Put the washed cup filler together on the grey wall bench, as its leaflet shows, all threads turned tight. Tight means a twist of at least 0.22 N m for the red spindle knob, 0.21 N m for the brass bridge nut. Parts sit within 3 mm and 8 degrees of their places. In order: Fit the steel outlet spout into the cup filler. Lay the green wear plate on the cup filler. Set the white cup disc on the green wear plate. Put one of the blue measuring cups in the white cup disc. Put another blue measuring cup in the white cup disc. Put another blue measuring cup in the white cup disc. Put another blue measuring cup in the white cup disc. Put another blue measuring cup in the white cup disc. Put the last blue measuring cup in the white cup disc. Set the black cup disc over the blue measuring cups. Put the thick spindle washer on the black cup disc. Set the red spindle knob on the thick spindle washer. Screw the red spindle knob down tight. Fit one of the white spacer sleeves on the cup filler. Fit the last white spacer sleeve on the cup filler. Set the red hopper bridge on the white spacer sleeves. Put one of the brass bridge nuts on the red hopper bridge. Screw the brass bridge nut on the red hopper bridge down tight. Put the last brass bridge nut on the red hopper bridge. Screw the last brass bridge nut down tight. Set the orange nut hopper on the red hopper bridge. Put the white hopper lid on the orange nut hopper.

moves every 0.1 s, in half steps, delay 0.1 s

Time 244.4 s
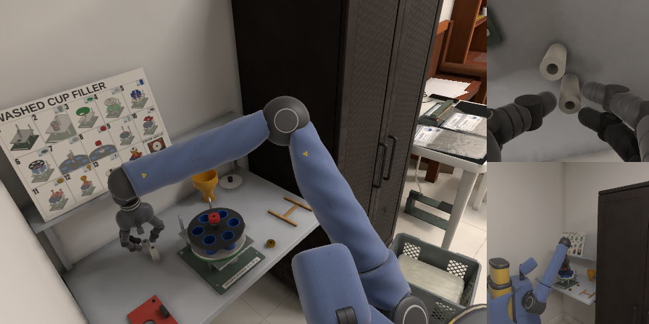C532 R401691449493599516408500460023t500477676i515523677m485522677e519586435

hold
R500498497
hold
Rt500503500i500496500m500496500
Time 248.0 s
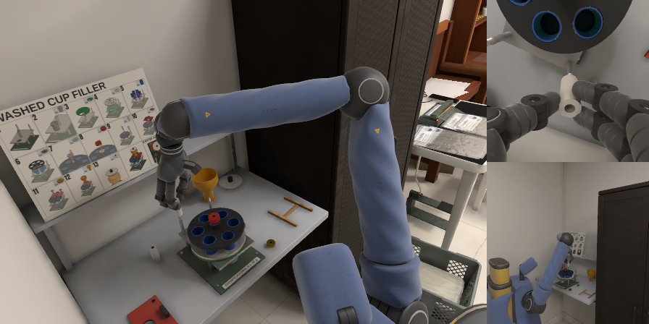C532 R436650449484598507459500409011t500482677i515513678m485516678e563573437

R498506496502500501500
R498508496
R501508496
R501510498
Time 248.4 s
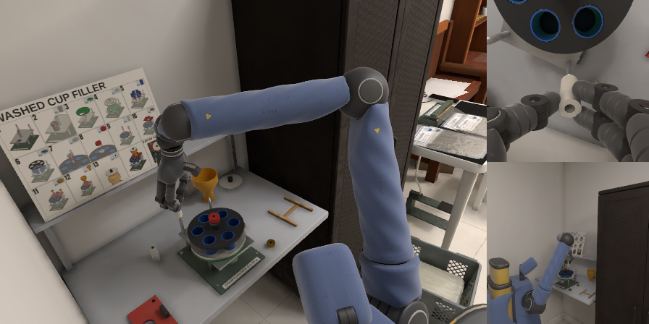C532 R436652449483598507459500409011t500482677i515514678m485516678e563573438

R501510498
R500508497
R500508497
R500510497
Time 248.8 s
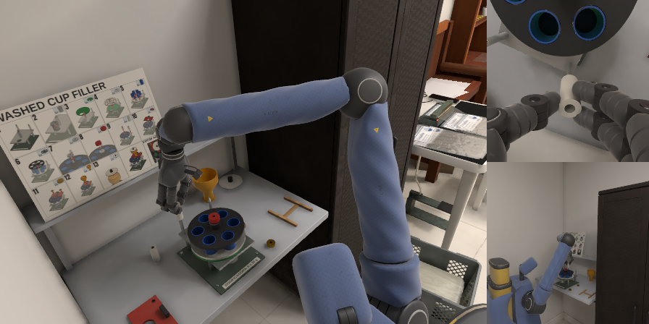C532 R436654449483598507459500409011t500482677i515514678m485516678e564574440

R500510497
R500508497
R500508497e499502502
R500508497
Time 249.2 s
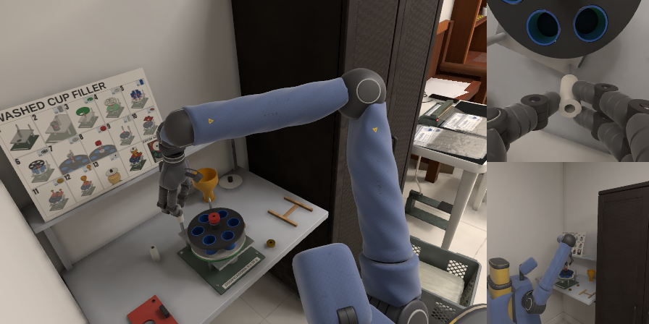C532 R436657449484598507459500409011t500482677i515514678m485516678e563575441

R499508494
R500510497
R500510497
R500508497
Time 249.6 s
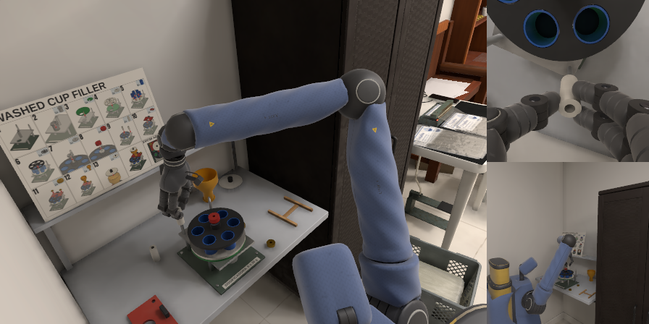C532 R436659449483598507459500409011t500482677i515514678m485516678e563576442

R500508497
R500510497
R500510497
R500508497
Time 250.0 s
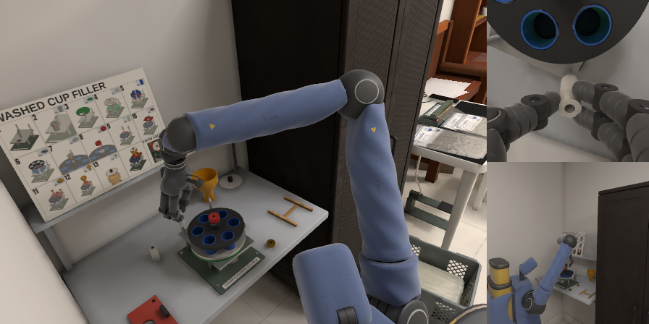C532 R436662449483598507459500409011t500482677i515514678m485516678e563577444

R500508497
R500508497
R500508497
R500508497
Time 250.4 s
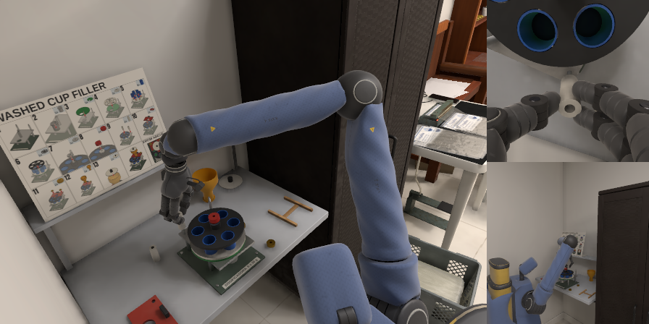C532 R435664449483598507459500409011t500482677i515514678m485516678e563577445

R500510497
R500510497i500496499m500492497
R500508497
R500508497
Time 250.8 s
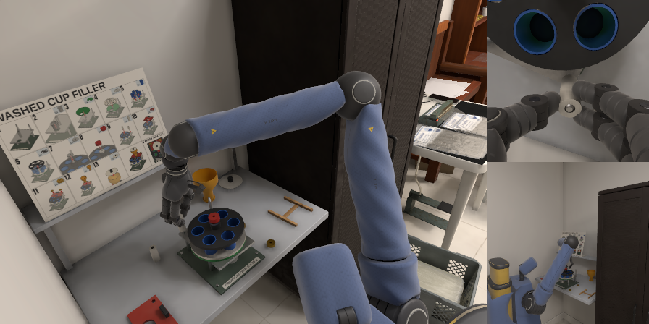C532 R435667449483598507459500409011t500482677i515514678m485516678e563578447

R500510497
R500510497
R500508497
R500508497e499502502
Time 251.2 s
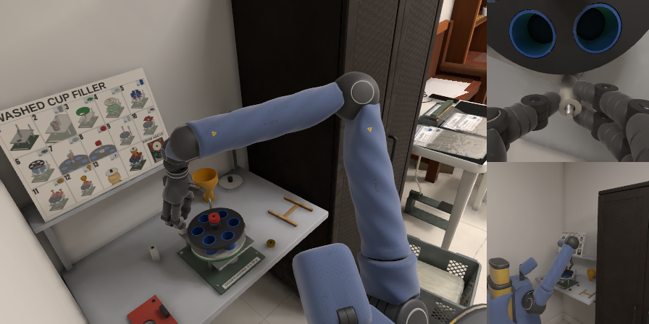C532 R436669449483598507459500409011t500482677i515514678m485516678e562579448

R500510497
R500510497
R500508497
R500506497
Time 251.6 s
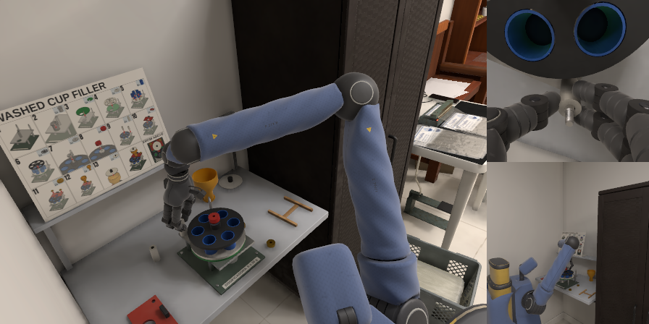C532 R435671449483598507459500409011t500482677i515514678m485516678e562580449

Rt500509497i500494498m500491497
R500498497t500510496i500494497m500490496
Rt500511495i500493497
hold
Rt500511496
hold
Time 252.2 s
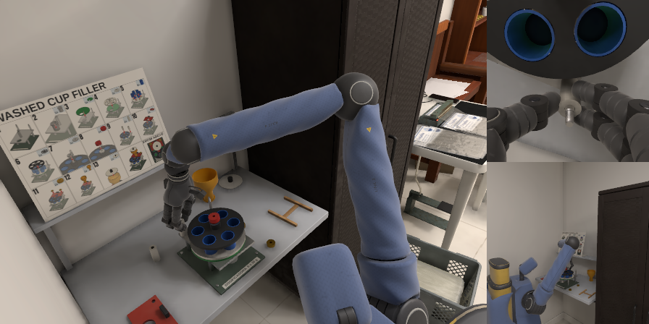C532 R435671449483598507459500409010t500482676i515513678m485516678e562580449

hold
Ri500494498
Rt500505498i500497499m500495498
R500498497500498500500t500499500i500501500m500501500
Rt500498500i500502500m500502500
R500494497500502500500t500497500i500503500m500503500
R500478497501502498500t500496500i500504500m500503500
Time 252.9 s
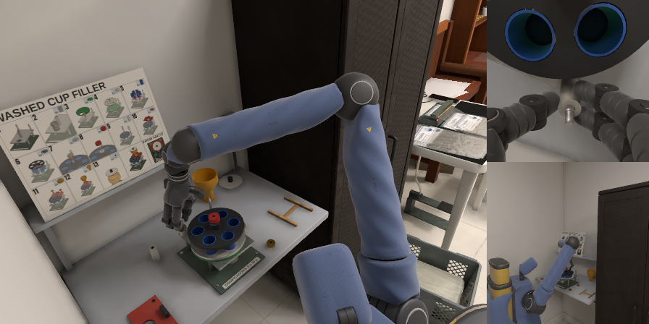C532 R436671449483598507460500409014t500480676i515515678m485518678e562580449

R494464495500500497500t500494500i500509500m500506500
R472466494498500493500t500497500
R445478494497502490500t500498500
R421506486496504489500
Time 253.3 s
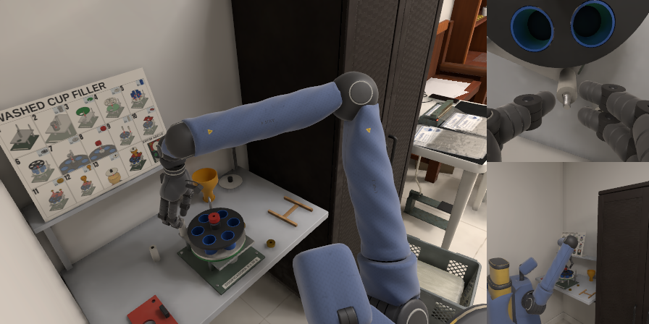C532 R432665449487599506459500409026t500475677i515523678m485523678e554577442

R412530477494508488500e381514472
R421544476494512488500e388522477
R432548474496512489500e402528487
R453550483498510493500e430530503
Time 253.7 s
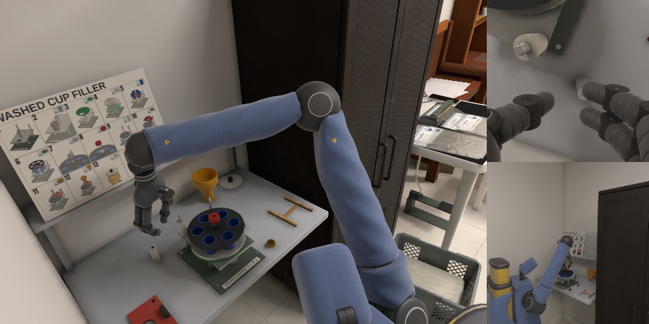C532 R414672444496600502453500412027t500474677i515524678m485524678e529582437

R473550490498506496500e455528514
R489542494498504499500
R498530496
R502516497500500500500
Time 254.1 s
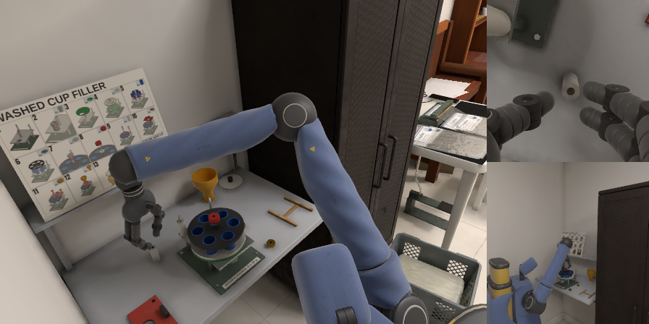C532 R409682443500600500449500414027t500474677i515524678m485524678e523586440

hold
hold
hold
R498508499
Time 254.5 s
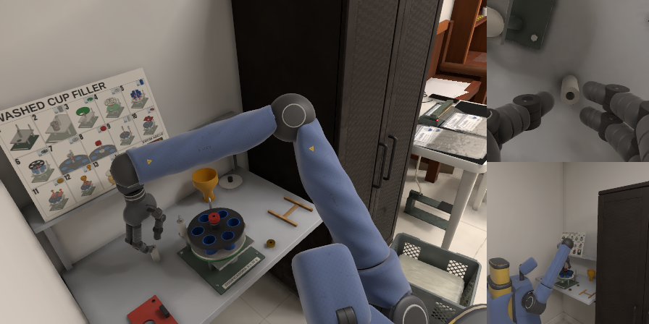C532 R409684443500600500449500414027t500474677i515524678m485524678e523586440

R498520499
R500526497
R500526497
R500522497
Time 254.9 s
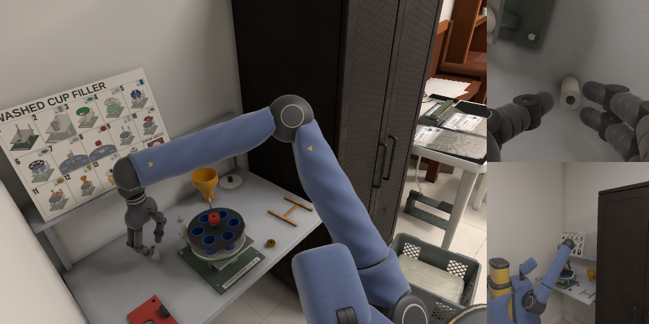C532 R409689443500600500449500414027t500474677i515524678m485524678e522589444

R500516497
R500506497
hold
hold
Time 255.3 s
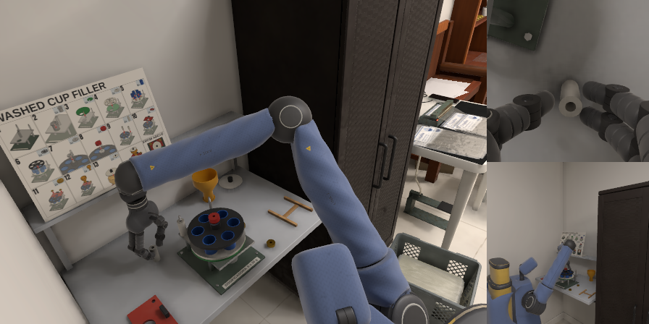C532 R409692443500600500449500414027t500474677i515524678m485524678e522590445

Rt500505500i500495500m500495500
hold
Rt500505500i500495500m500495500
Rt500505500i500495500m500495500
Rt500505500i500495500m500495500
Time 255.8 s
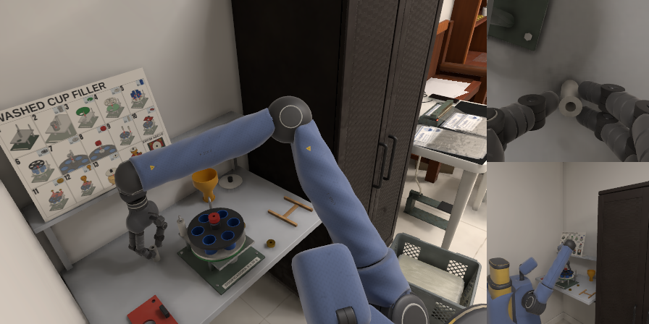C532 R409692443500600500449500414016t500480677i515519678m485519678e522590445

Rt500505500i500495500m500494500
Rt500499500i500495500m500499500
Rt500504498i500497499m500496498
Rt500509496i500495497m500493497
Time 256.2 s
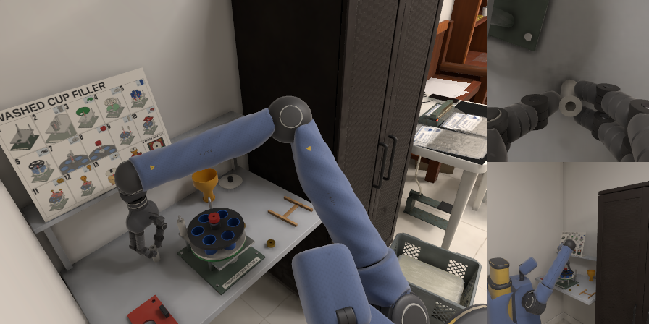C532 R409692443500600500449500414013t500481677i515515679m485517679e522590445

Rt500510496
R500488497500504500500
R501470498500508500500i500495498
R508454506500514500500
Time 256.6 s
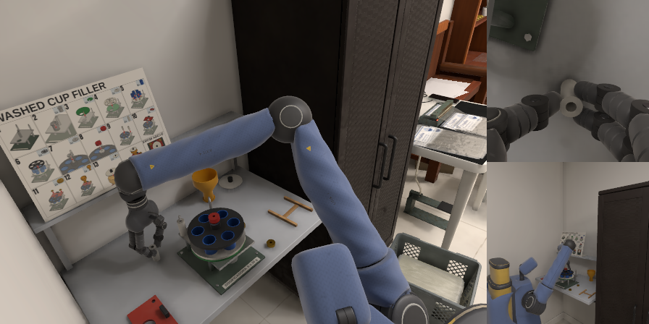C532 R409689443500600500446500416011t500483676i515516677m485516678e522589444

R520442517502520501500e522480484
R536436529502526501500e535476486
R547428540500528500500
R557426547500526500500
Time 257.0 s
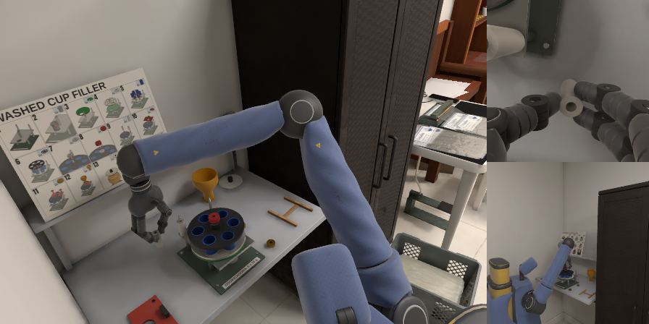C532 R416675449499600500432499427011t500483676i515516677m485516678e531584442

R564426548501526498500t500509497i500494498m500492497
R573426546501526498500t500510496i500493498
R575428543501524498500t500512496i500492498m500491497e559464467
R582432541501522498500t500511496i500492497e563456449
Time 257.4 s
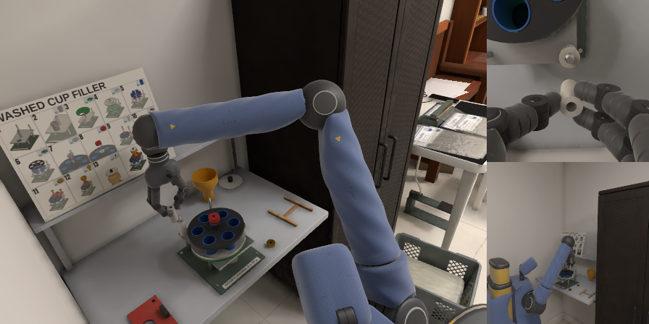C532 R432660460498600500419499441010t500483676i515515678m485516678e545578439

R582438531501518498500m500490496e558464456
R577446527501516498500e550476470
R571456525500514497500e542482477
R561470518500514497500e536488485
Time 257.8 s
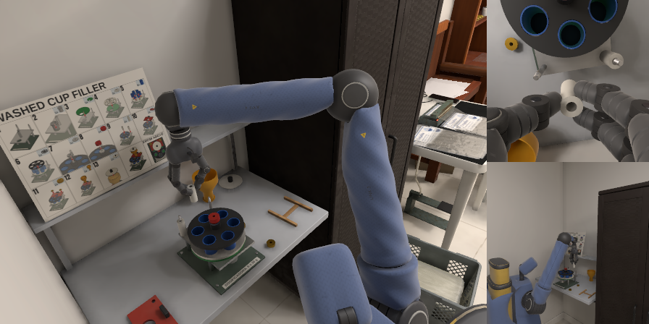C532 R449648467499600500412499452010t500483676i515515678m485516678e559571432

R550488513500516497500
R534504508501512498500
R516518502501508498500
R504518498
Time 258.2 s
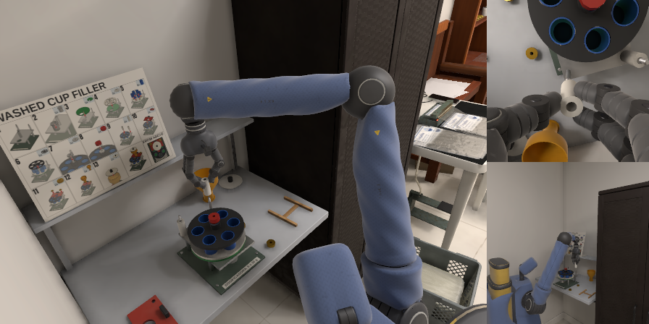C532 R457649470499600500408499461010t500483676i515515678m485516678e566572435

hold
hold
hold
hold
